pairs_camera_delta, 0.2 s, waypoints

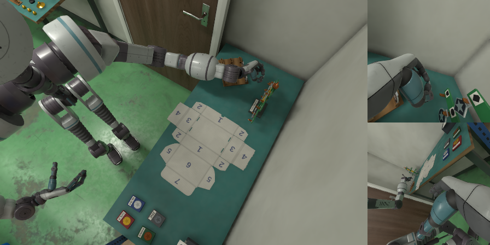R -589 240 1084, 25 -90 35, 93 32 16, 119, tips 21 -14 152, 30 130 154, 6 130 155. L 474 -273 1263, 77 44 46, -30 89 -34, 0, tips 24 -43 133, 27 -73 136, 9 -55 79. Base. Camera 1183, 0 -34 -94

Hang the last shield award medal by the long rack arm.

R: position x=+0 y=+0 z=+0 thumb thumb_x=+0 thumb_y=+0 thumb_z=+0 index index_x=+0 index_y=+0 index_z=+0 middle middle_x=+0 middle_y=+0 middle_z=+0 | L: position x=+10 y=+25 z=+0 rotation rx=-0.8 ry=+1.9 rz=+4.2 grip=-1 thumb thumb_x=+1 thumb_y=-6 thumb_z=-2 index index_x=+1 index_y=+6 index_z=-3 middle middle_x=+0 middle_y=+1 middle_z=+1 | base forward=+0 left=+0 turn_left=+0.0
